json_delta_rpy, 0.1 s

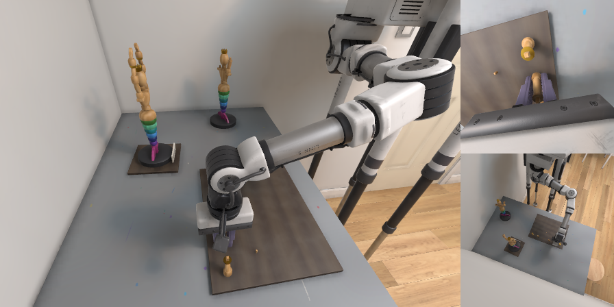R 653 413 22, 0 0 -100, 100 9 0, 18. Base. Camera 679 697 495, -9 -79 -60, -100 9 3

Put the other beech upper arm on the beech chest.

{"arm": {"position": {"x": 0.0, "y": 0.0, "z": 3.5}, "grip": 0.10}}
